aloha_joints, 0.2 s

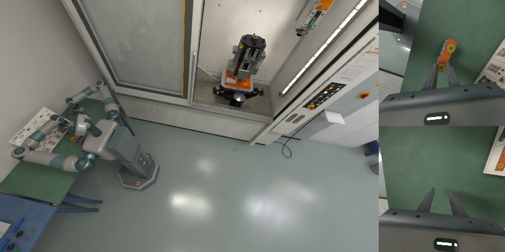R joints 101 53 -106 107 -86 82 -36, 580 -318 78, 0 0 -100, 100 -1 0, 46. L joints 101 7 -94 102 -80 85 -145, 502 -80 136, 0 0 -100, 87 50 0, 26. Torso joints 686. Base. Camera -731 395 1460, 5 -52 -85, -98 -18 5
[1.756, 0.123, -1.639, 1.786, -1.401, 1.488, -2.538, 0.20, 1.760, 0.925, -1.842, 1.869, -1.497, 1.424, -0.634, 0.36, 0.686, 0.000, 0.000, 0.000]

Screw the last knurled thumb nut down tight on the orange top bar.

[1.752, 0.126, -1.636, 1.789, -1.406, 1.484, -2.573, 0.11, 1.760, 0.925, -1.842, 1.869, -1.497, 1.424, -0.634, 0.36, 0.686, 0.000, 0.000, 0.000]
